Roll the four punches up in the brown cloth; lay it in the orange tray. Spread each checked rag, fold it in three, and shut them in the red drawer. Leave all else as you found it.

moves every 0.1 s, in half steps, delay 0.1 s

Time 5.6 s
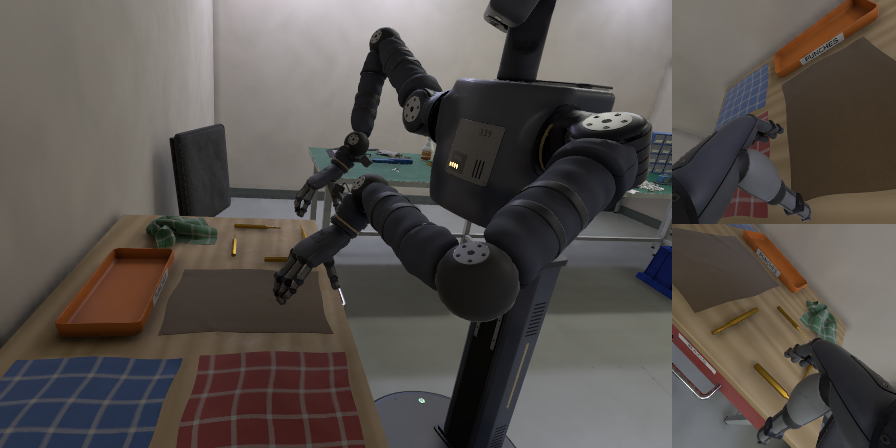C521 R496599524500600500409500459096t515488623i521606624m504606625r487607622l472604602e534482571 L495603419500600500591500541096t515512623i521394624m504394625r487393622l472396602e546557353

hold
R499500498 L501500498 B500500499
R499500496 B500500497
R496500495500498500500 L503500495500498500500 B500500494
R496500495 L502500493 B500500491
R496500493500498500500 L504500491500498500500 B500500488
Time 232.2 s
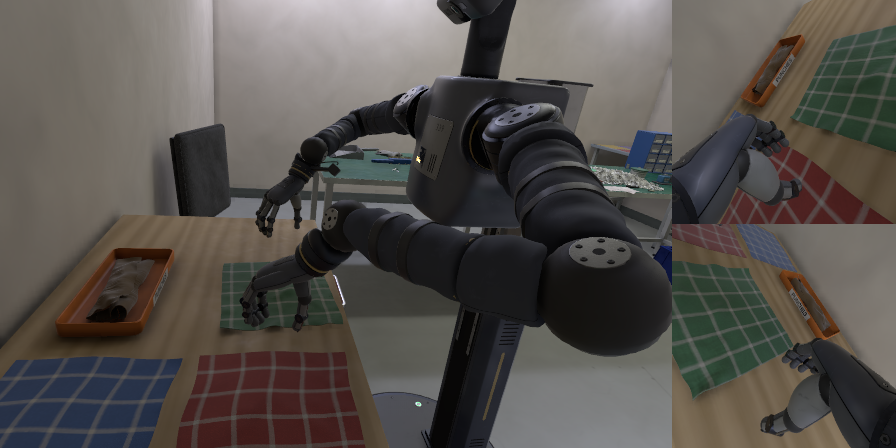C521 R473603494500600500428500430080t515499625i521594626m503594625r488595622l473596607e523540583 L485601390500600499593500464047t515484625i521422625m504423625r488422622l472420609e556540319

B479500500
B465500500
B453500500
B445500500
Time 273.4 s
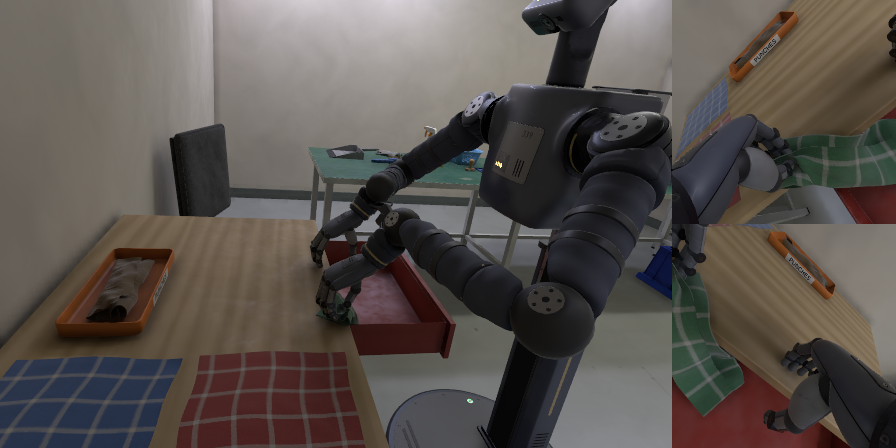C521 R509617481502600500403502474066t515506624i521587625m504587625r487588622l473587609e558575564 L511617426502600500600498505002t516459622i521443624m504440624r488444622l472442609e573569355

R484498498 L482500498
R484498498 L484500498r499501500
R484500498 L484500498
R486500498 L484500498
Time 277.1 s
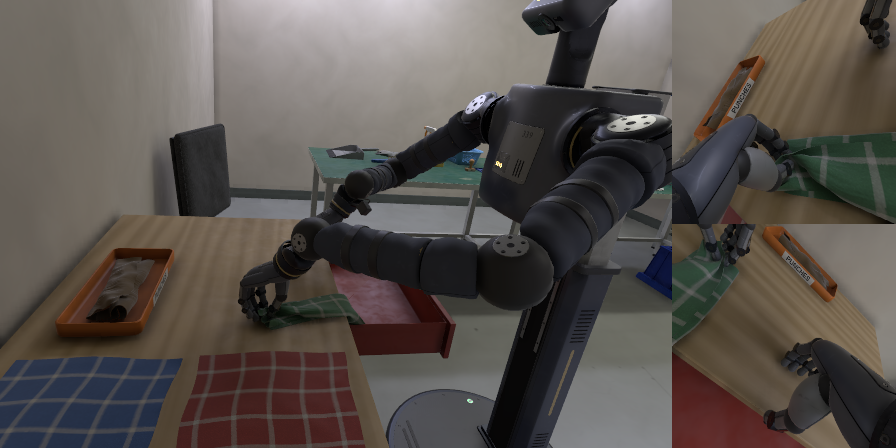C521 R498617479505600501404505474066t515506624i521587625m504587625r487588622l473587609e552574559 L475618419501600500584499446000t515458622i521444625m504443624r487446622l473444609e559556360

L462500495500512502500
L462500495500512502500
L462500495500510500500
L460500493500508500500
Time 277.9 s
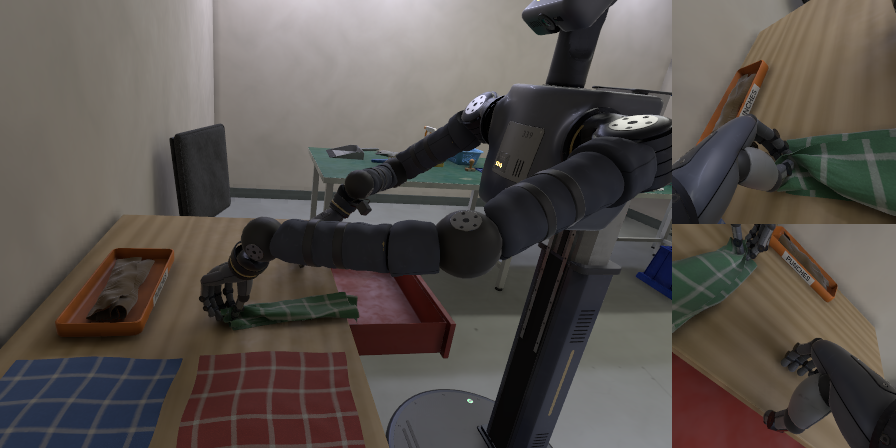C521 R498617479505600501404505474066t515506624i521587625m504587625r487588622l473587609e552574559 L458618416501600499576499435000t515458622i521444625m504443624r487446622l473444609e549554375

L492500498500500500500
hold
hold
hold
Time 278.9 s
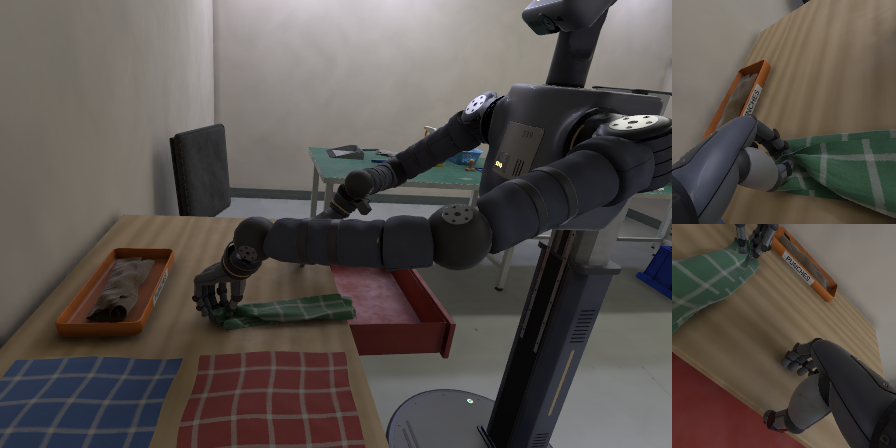C521 R498617479505600501404505474066t515506624i521587625m504587625r487588622l473587609e551574559 L456618416501600499576499435000t515458622i521444625m504443624r487446622l473444609e547554380

R501468468
R503478460500500502500
R503488450
R504492434498500504500
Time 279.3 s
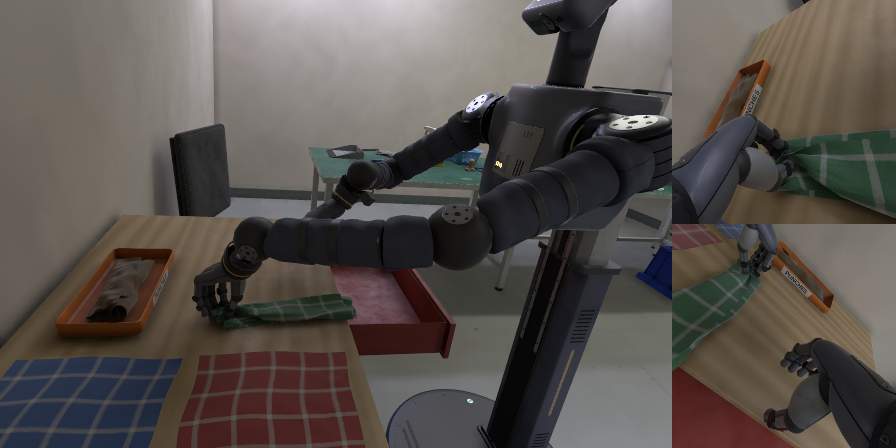C521 R498609472503600501403504474062t515508624i521586625m504585625r487586622l473588609e547574553 L456618416501600499576499435000t515458622i520444625m504443624r487446622l473444609e547554380

R506494418
R509494406500500502500e474510417
R507494402500500502500e474506411
R507496406500500504500e482506413
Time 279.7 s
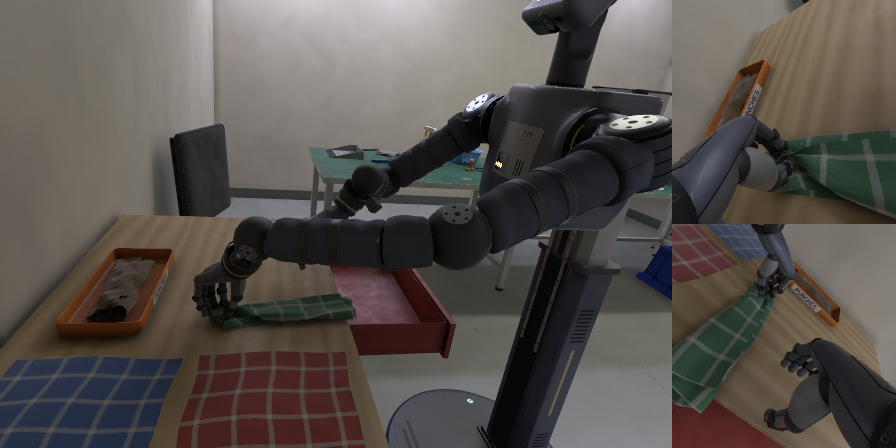C521 R499607458502600500403502474062t515508624i521586625m504585625r487586622l473588609e542577538 L456618416501600499576499435000t515458622i520444625m504443624r487446622l473444609e547554380

R506498414e488504420
R506500428e492500434
R504504442
R503514454
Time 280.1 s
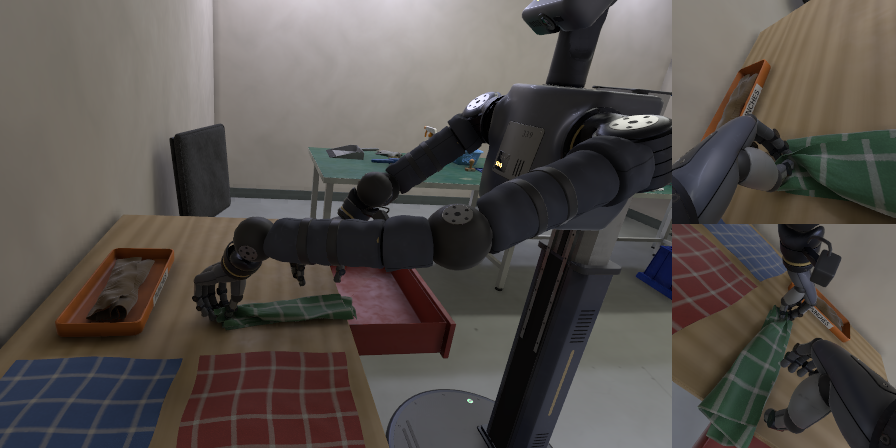C521 R500607438500600500403500474062t515508624i521586625m504585625r487586622l473588609e539578520 L456618416501600499576499435000t515458622i520444625m504443624r487446622l473444609e547554380

R501522460498502500500
R501524474
R500522486500502500500
R500520496
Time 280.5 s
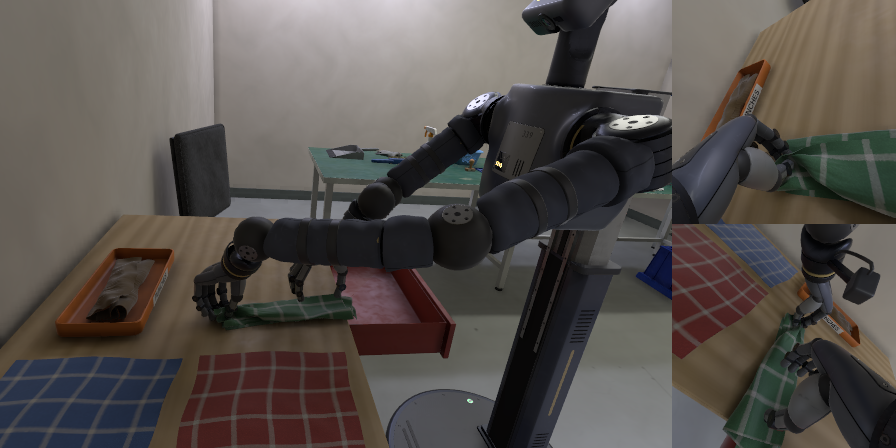C521 R500610428500600500403500475062t515508624i521586625m504585625r487586622l473588609e540579512 L456618416501600499576499435000t515458622i520444625m504443624r487446622l473444609e547554380

R500518500
R500518502
R500516500
R500516500
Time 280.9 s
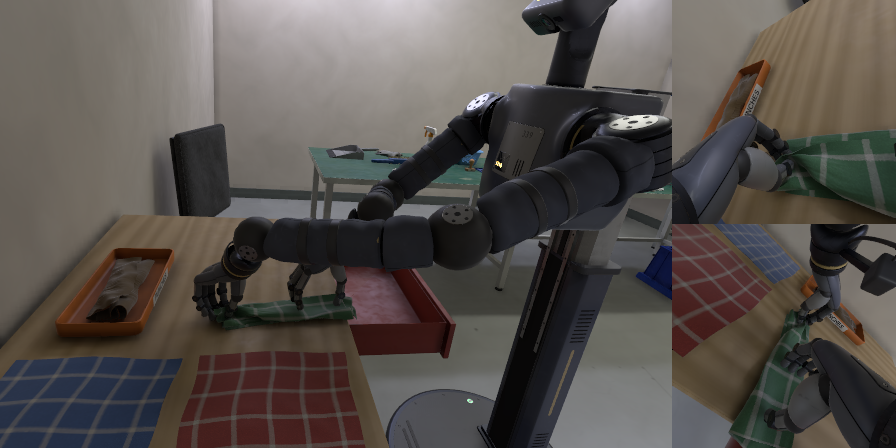C521 R500615427500600500403500476062t515508624i521586625m504585625r487586622l473588609e541580512 L456618416501600499576499435000t515458622i520444625m504443624r487446622l473444609e547554380

R502514500
hold
R500502500
hold
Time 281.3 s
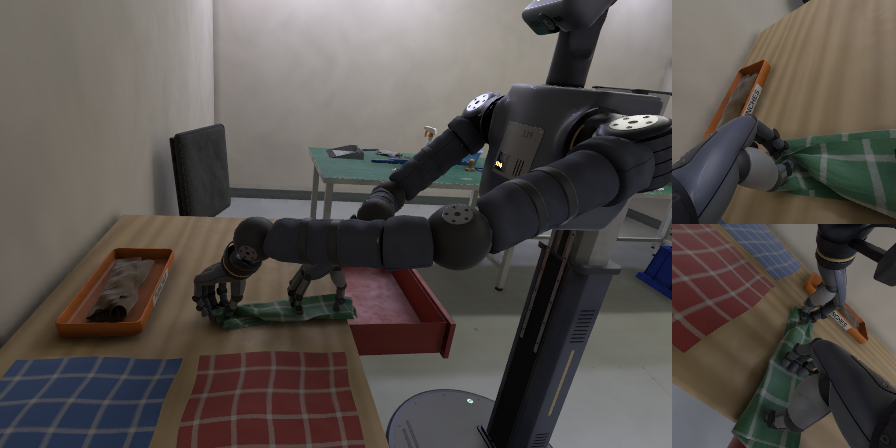C521 R501618427500600500403500476062t515508624i521586625m504585625r487586622l473588609e542581512 L456618416501600499576499435000t515458622i520444625m504443624r487446622l473444609e547554380

hold
R498500510500494502500
R496500518500490502500 L500500500500498500500
R495502524500486500500 L500500502500494500500
R493502526500484500500 L502500500500494500500
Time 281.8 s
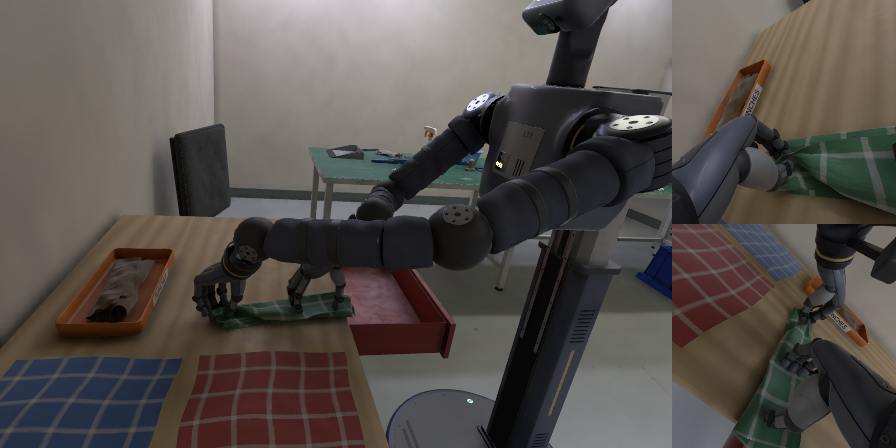C521 R500618428499600500404499473062t515508624i521585625m504585625r487586622l473588609e542581514 L456618416501600499576499435000t515458622i520444625m504443624r487446622l473444609e547554380

R491500526500484500500t500500501 L502500500500494500500
R491500528500482500500e491488544 L500500500500492500500
R489500532498478500500 L502500500500490500500e502494488
R485502536498476500500 L504500500500488502500
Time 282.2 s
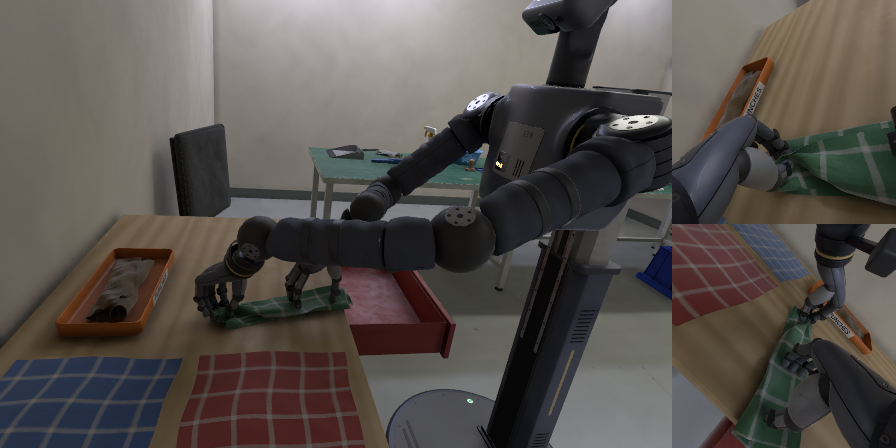C521 R498618434499600500408499460062t515508625i521585625m504585625r487586622l473588609e541579523 L456618416501600499580499439000t515458622i520444625m504443624r487446622l473444609e548554378

R481502540500474500500t499500500 L504500500500488500500
R481502541500472500500t499501499i500497500m500499500r500494500l500494500 L506502500500486500500
R479502541500470500500t499506499i500495500m500498500 L508500502500484500500
R479502541500468500500t499508499i500494500m500497500l500495500 L510502502500484500500
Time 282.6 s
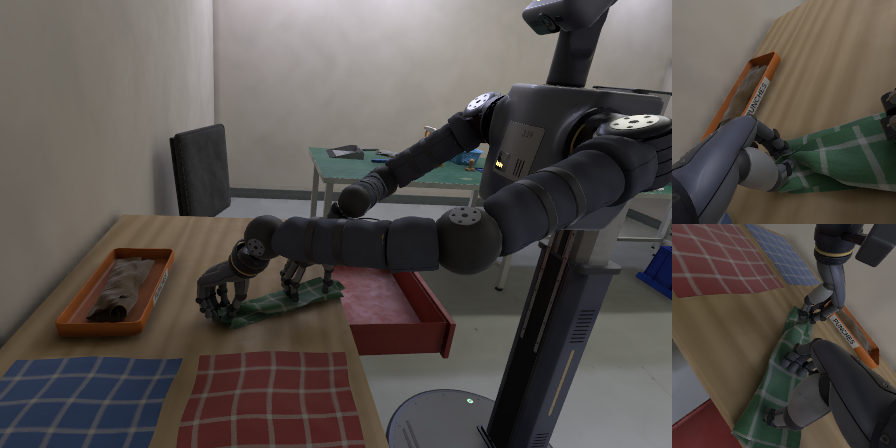C521 R495618443500600500418499443061t516509625i521585625m504585625r487585622l473587609e539575534 L457618416500600499585499447000t515458622i520444625m504443624r487446622l473444609e549553375

R479502539500468500500t499506500m500496500r500496500l500496500 L510500502500484500500
R479502535500470500500i500497500m500496500r500495500l500495500 L512500502500486500500
R477502533500470500500i500497500m500496500r500495500l500495500 L514500502500486500500
R475502533500470500500m500497500r500495500l500496500 L516502500500484500500
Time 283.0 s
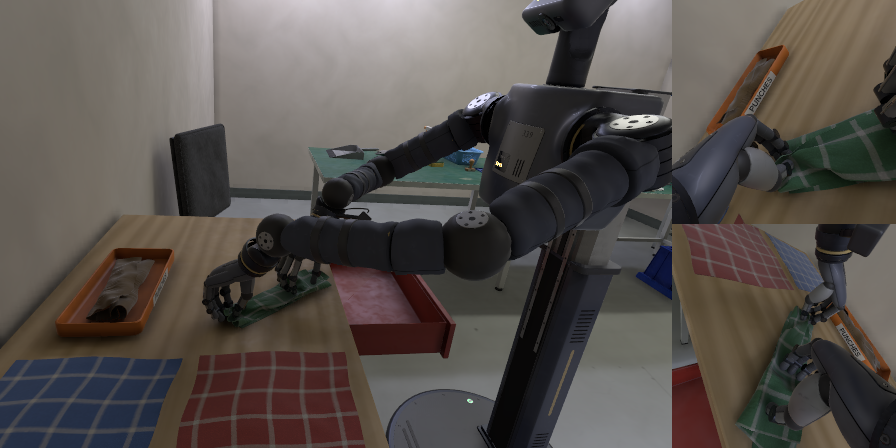C521 R490618451500600500434500425050t516516624i521579625m504582625r487578622l473579609e538570543 L459618417500600500591500458000t515458622i520444625m504443624r487446622l473444609e551553371

R475502533500468500500i500498500m500497500l500497500 L518502502500484498500
R475502531498468500500r500497500 L520500503500484498500e506496484
R475502527498470500500l500498500 L520500503500484500500e506496484
R475502523500470500500i500499500m500498500r500498500 L518500502500486500500
